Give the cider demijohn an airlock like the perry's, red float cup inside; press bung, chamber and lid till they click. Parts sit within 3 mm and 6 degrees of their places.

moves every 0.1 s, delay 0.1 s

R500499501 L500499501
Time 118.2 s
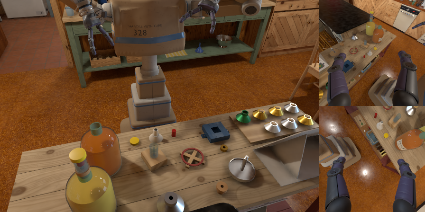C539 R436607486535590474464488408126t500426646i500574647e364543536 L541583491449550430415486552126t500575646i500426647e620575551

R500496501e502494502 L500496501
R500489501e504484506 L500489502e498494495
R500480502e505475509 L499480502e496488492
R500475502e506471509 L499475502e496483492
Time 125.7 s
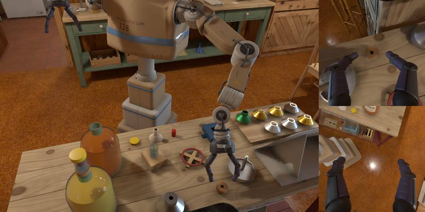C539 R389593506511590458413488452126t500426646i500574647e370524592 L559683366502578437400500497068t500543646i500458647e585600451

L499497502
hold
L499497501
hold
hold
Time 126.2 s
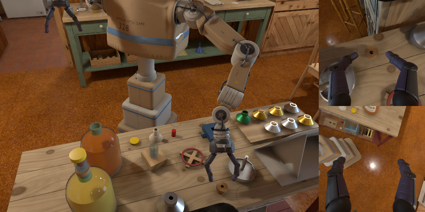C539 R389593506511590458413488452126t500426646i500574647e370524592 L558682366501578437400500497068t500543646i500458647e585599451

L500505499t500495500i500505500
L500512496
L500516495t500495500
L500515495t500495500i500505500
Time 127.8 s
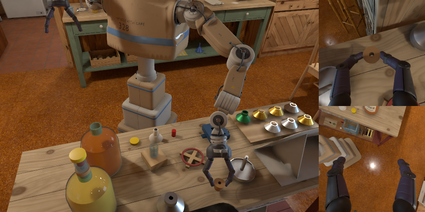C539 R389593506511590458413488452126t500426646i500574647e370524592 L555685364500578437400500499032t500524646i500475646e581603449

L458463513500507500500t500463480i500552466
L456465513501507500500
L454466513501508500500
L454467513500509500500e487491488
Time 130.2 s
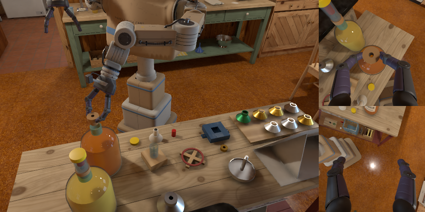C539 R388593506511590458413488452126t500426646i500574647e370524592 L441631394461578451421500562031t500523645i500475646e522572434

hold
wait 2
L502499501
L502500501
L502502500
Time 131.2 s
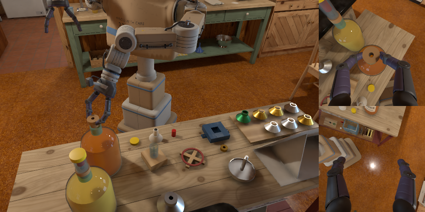C539 R388593506511590458413488452126t500426646i500574647e370524592 L441633394461578451422500562031t500523645i500475646e522574434

hold
hold
L503499501
L504499501
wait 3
L501501501
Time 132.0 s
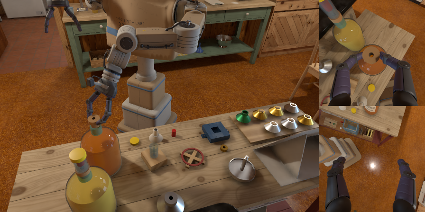C539 R388593506511590458413488452126t500426646i500574647e370524592 L442633394461578451422500562031t500523645i500475646e523574433

L501504501
L501508501
L501511501
L502510501
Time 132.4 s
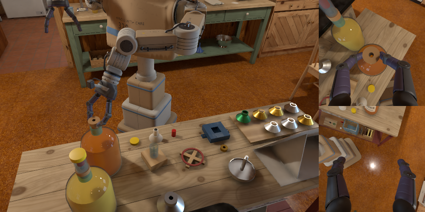C539 R388593506511590458413488452126t500426646i500574647e370524592 L441635394461578451422500562031t500523645i500475646e523575433

L502509501
L501507500
L502507501
L502508501
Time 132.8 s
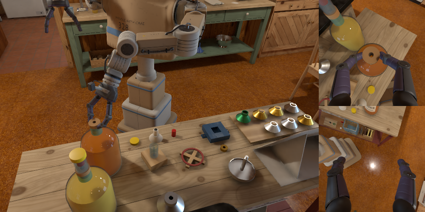C539 R388593506511590458413488452126t500426646i500574647e370524592 L442637394461577451421499562031t500523645i500475646e523577433

L502509501t500465482
L502510501
L502511501t500464481
L502513501
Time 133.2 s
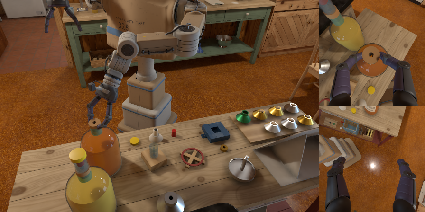C539 R388593506511590458413488452126t500426646i500574647e370524592 L442638394460577450421499562031t500523645i500475646e523577433

L502514501
L502514501
L502512501501500499500
L502513501
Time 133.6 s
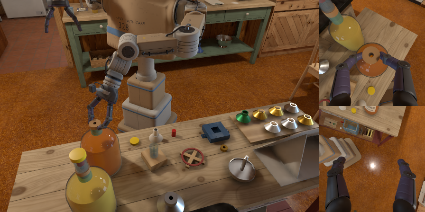C539 R388593506511590458413488452126t500426646i500574647e370524592 L442639394460577450421500562031t500523645i500475646e523578433

hold
L502506500
L502498500
L502498500
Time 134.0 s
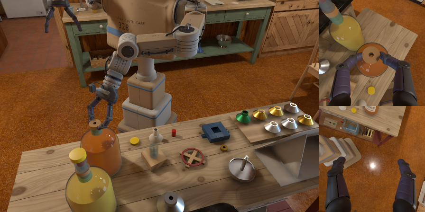C539 R388593506511590458413488452126t500426646i500574647e370524592 L442639394461577450422500562031t500523645i500475646e523578433

L502498501
L502498501
hold
Lt500472487i500542478
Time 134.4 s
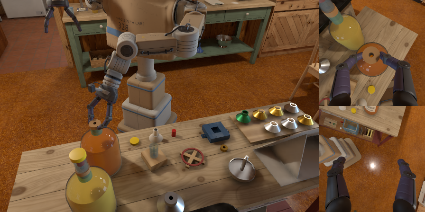C539 R388593506511590458413488452126t500426646i500574647e370524592 L442639394461578451421500562031t500523645i500475646e523577433

L501499501t500490497i500516496
Lt500501500i500499500
Lt500503500i500497500
Lt500504500i500496500
Lt500517500i500485500
L503498501i500485500
L507490505t500511501i500490500
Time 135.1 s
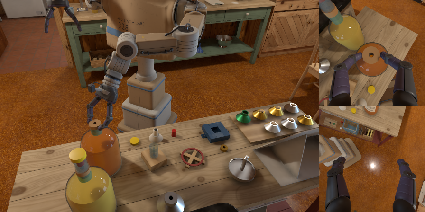C539 R388593506511590458413488452126t500426646i500574647e370524592 L442639394461578451421500562045t500531645i500469647e523577433

L514483510500499500500i500497500
L526484515501498499500
L539489517501497499500e528491496
L545499516501497499500e533492496
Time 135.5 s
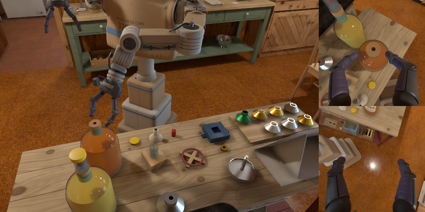C539 R388593506511590458413488452126t500426646i500574647e370524592 L448634397462578451421500561066t500542646i500459647e528575432

L548509514502496499500e535493498
L547517511502496499500e535497500
L546523508502496499500
L543527505502496499500
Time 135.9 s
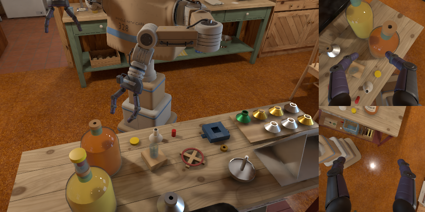C539 R388593506511590458413488452126t500426646i500574647e371524592 L467637403465579450418500557066t500542646i500459647e543572431

L542529503502495499500
L540530501502496499500
L539533501501496499500
L534535499501497499500
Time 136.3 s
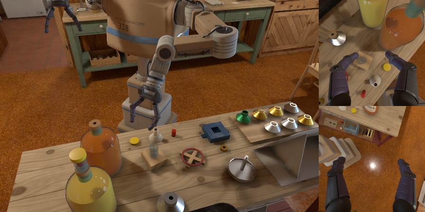C539 R388593506511590458413488452126t500426646i500574647e370524592 L485650404469581450414500551066t500542646i500459647e558579433

L527535498501497499500
L516530496
L507522496
L502511498
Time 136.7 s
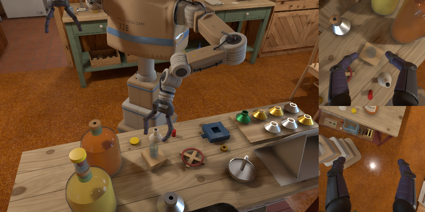C539 R389593506511590458413488452126t500426646i500574647e370524592 L496665402473582450412500548066t500542646i500459647e567587437

hold
hold
hold
hold
L499499501
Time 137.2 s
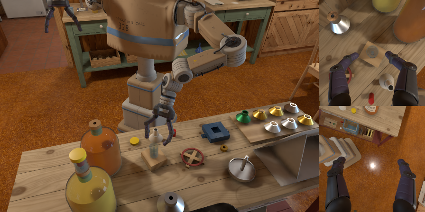C539 R388593506511590458413488452126t500426646i500574647e370524592 L497668402473582450412500548066t500542646i500459647e568588437

L498499501
hold
hold
hold
L499508499t500495500i500505500
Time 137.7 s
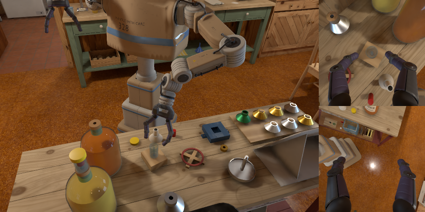C539 R388593506511590458413488452126t500426646i500574647e370524592 L496668402473582450412500548066t500542646i500459647e567588437

L498518497
L498522496t500495500i500505500
L498521496t500495500i500505500
L498516497t500495500i500505500
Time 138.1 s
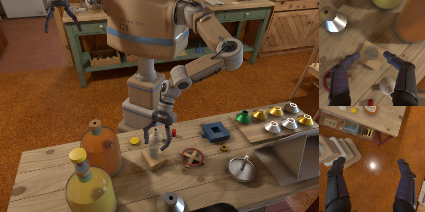C539 R388593506511590458413488452126t500426646i500574647e370524592 L495676400473582450412500548056t500536646i500464647e566592437

L499509498t500495500i500505500
L500504500t500494500i500505500
Lt500494500i500505500
Lt500494500i500505500
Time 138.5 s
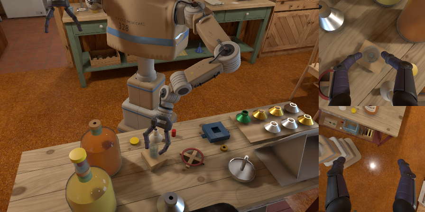C539 R388593506511590458413488452126t500426646i500574647e370524592 L494680399473582450412500548044t500530646i500469647e564595438

Lt500494500i500505500
Lt500494500i500505500
Lt500494500i500505500
Lt500492497i500511497
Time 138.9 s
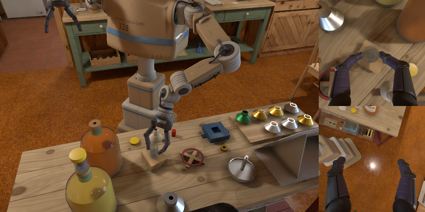C539 R388593506511590458413488452126t500426646i500574647e370524592 L494680399473582450412500548033t500523647i500473647e564595438

L501497501t500478490i500533486
L501489501t500467481i500549470
L500480501t500464479i500553465
L499475501
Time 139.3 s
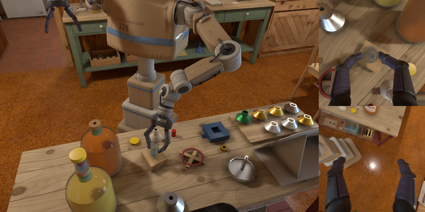C539 R388593506511590458413488452126t500426646i500574647e370524592 L495677399473582449412500548029t500520645i500474646e565594437

L497471500
L492463499500501500500t500466481
L485456498500502500500
L479452498500502500500
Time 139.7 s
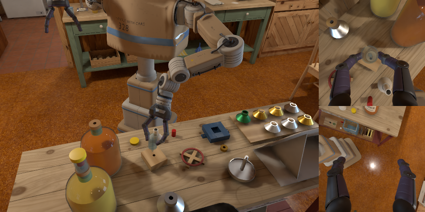C539 R388593506511590458413488452126t500426646i500574647e370524592 L492664398472582450413500549028t500520645i500474646e565588436

L475451498500503499500
L473451498501503499500
L472451497501503500500
L470451497500504500500
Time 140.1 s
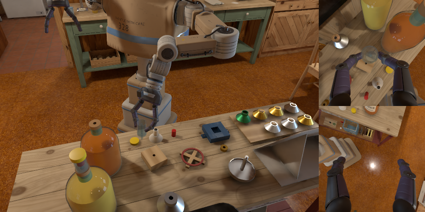C539 R388593506511590458413488452126t500426646i500574647e370524592 L481643397470582451415500552028t500520645i500474646e556578433

L470452497500504500500e469464498
L469454498500503500500e469458502
L467455497500503500500e467461505
L464460497500504500500
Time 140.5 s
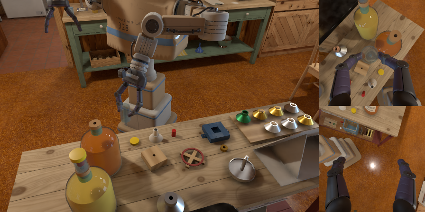C539 R388593506511590458413488452126t500426646i500574647e370524592 L468624396467582453418500557028t500520645i500474646e544563432

L459464497499504500500
L455479497499503500500
L455494497499502500500
L466508498500502500500
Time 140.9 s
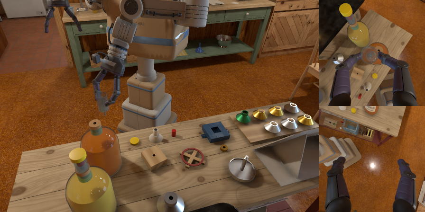C539 R388593506511590458413488452126t500426646i500574647e370524592 L449612395465582455421500561028t500520645i500474646e528554436

L482515499
L494511500
L500503501499500501500
hold
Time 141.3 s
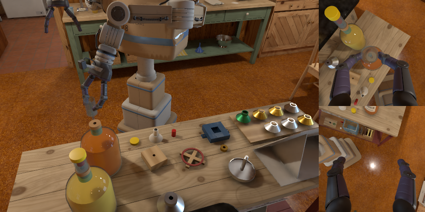C539 R388593506511590458413488452126t500426646i500574647e371524592 L441617394465582455421500562028t500520645i500474646e518556438

hold
hold
hold
L503499500
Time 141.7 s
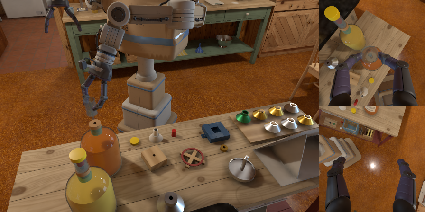C539 R388593506511590458413488452126t500426646i500574647e370524592 L441617394465582455422500562028t500520645i500474646e518556438

L504499500
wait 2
L501499501
hold
L501500501
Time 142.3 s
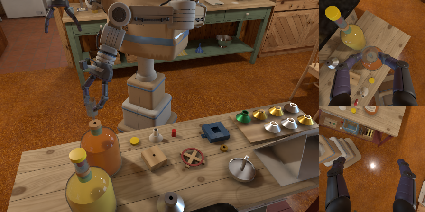C539 R388593506511590458413488452126t500426646i500574647e370524592 L442617394465582455421500562028t500520645i500474646e518557437

L500500501499500498500
L500504501498500498500i500553464
L501509501
L502513501
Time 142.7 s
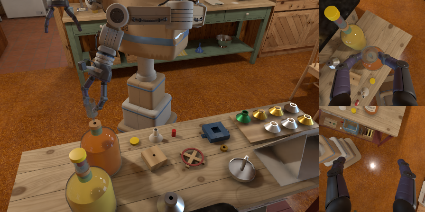C539 R388593506511590458413488452126t500426646i500574647e370524592 L441619394466582454422503562028t500520645i500474646e517557438

L502514500
L502514500
L502514501
L502512501
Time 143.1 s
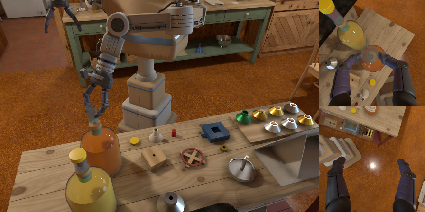C539 R388593506511590458413488452126t500426646i500574647e370524592 L441625394466582454422503562028t500520645i500474646e517560437

L502508501
L502506501
L502506501
L501508501
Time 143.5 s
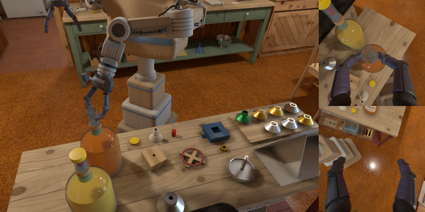C539 R388593506511590458413488452126t500426646i500574647e370524592 L441628394466582453421503562028t500520645i500474646e517563436

L501510501
L502511501t500467482i500553466
L502513501t500465480i500552467
L502513501
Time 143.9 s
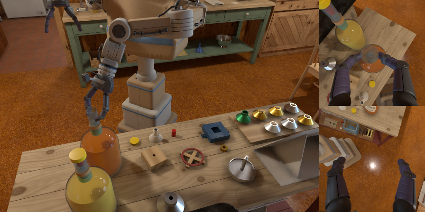C539 R388593506511590458413488452126t500426646i500574647e370524592 L441629394466581453421503562028t500519645i500474646e517563436

L502515501
hold
hold
L503510500
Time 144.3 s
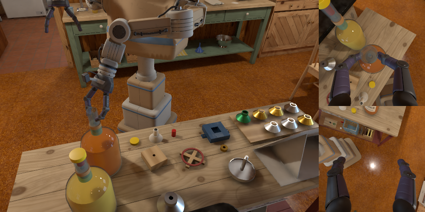C539 R388593506511590458413488452126t500426646i500574647e370524592 L441629394465581452421503562028t500518644i500473646e517564436

L503502500
L503499500
L502499500
hold
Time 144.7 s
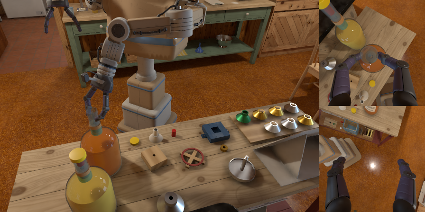C539 R388593506511590458413488452126t500426646i500574647e370524592 L441629394466582453422503562028t500519644i500473646e517563436

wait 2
Lt500482492i500531488
Lt500501500i500501500
Lt500502500i500498500
Lt500503500i500496500
Lt500512500i500490500
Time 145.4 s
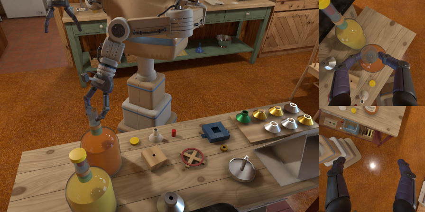C539 R388593506511590458413488452126t500426646i500574647e370524592 L441629394466582453421503562033t500522644i500471646e517563436

L502498502t500516501i500490500
L507489507t500512501i500495500
L515482513500499500500t500505501
L529486520500497500500i500502501
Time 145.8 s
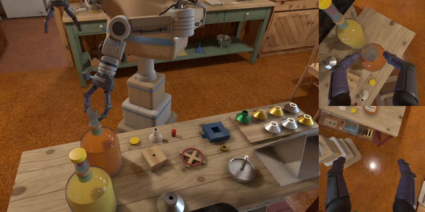C539 R388593506511590458413488452126t500426646i500574647e370524592 L443626395466582453421503562056t500536645i500463646e518562436

L541495525501496500500e532490495
L546508524502496500500i500501500e534492496
L548518521502495499500e533496497
L548525519502495499500e530500498
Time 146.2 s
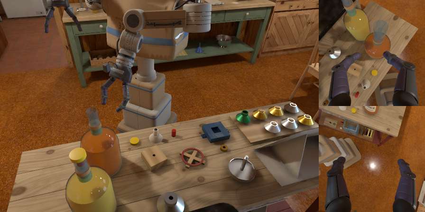C539 R388593506511590458413488452126t500426646i500574647e370524592 L459627405469582452418502557055t500536646i500465647e531558434

L545528516502495499500e527506498
L544532513502494499500
L543534510502494499500
L542536507502494500500
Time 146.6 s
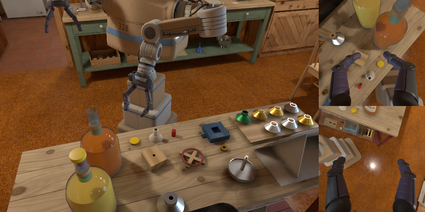C539 R388593506511590458413488452126t500426646i500574647e370524592 L478639411473583452414502551055t500536646i500465646e544560433

L541536505501494500500
L540536507501495500500
L538535512501495500500
L537533522501494499500
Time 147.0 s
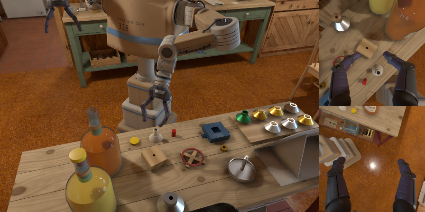C539 R388593506511590458413488452126t500426646i500574647e370524592 L496656413477584451410501543055t500536646i500465646e556571433

L535527530501495499500
L533524536501495500500
L530522540501495500500
L526523540501496500500
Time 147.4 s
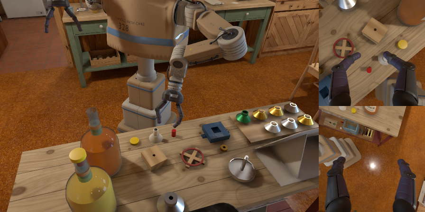C539 R388593506511590458413488452126t500426646i500574647e370524592 L510667426481585451407500536055t500536646i500465646e565580435

L522525537501496500500
L515525525501497500500e513524510
L508522512e531519519
L505512503e526510516
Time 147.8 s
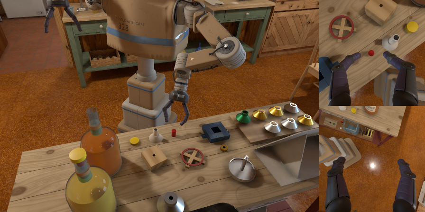C539 R388593506511590458413488452126t500426646i500574647e370524592 L519679439484586451405500531055t500536646i500465646e566590437

L501502500e511502507
Le502499503
L498498500500500500500
Le499500500
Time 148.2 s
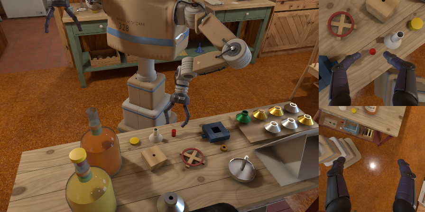C539 R388593506511590458413488452126t500426646i500574647e371524592 L519681439484586451405500531055t500536646i500465646e573593441

hold
hold
L500506500t500495500i500505500e510504506
L499514497e515507510
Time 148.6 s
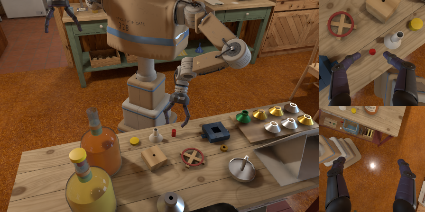C539 R388593506511590458413488452126t500426646i500574647e370524592 L519681439484586451405500532055t500536646i500465646e573593441

L500516494t500495500e511507508
L498514494t500495500i500505500e503506504
L498511496t500495500i500505500
L498506498t500495500i500505500
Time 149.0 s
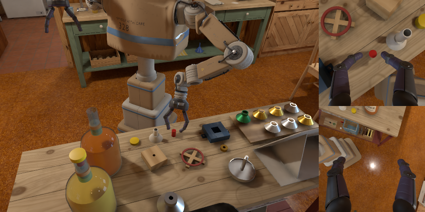C539 R388593506511590458413488452126t500426646i500574647e370524592 L519688436484586451405501531042t500530646i500470646e577596444

L499502500t500495500i500505500
Lt500495500i500505500
Lt500496500i500505500
Lt500496500i500505500
